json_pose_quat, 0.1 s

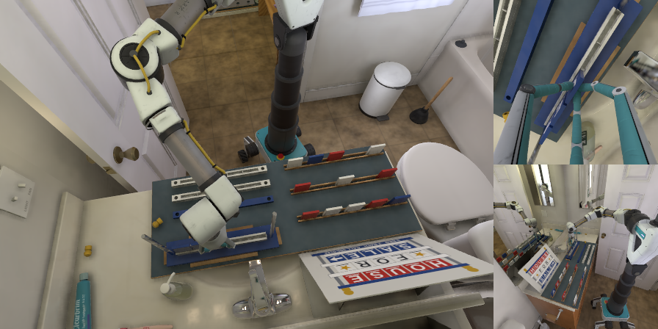R 521 -546 95, -6 2 -100, 96 -27 -6, 5, tips 0 -11 199, 5 6 197, -5 6 197. Base. Camera 737 -507 945, -45 16 -88, 42 90 -5
{"arm": {"position": [0.521, -0.546, 0.095], "rotation": [0.023, -0.797, -0.603, 0.018], "gripper": 0.005, "thumb": [0.000, -0.011, 0.199], "index": [0.005, 0.006, 0.197], "middle": [-0.005, 0.006, 0.197]}, "base": [0.000, 0.000, 0.000]}

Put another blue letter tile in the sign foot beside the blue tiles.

{"arm": {"position": [0.521, -0.546, 0.094], "gripper": 0.007, "thumb": [0.000, -0.012, 0.199], "index": [0.007, 0.007, 0.197], "middle": [-0.006, 0.007, 0.197]}}
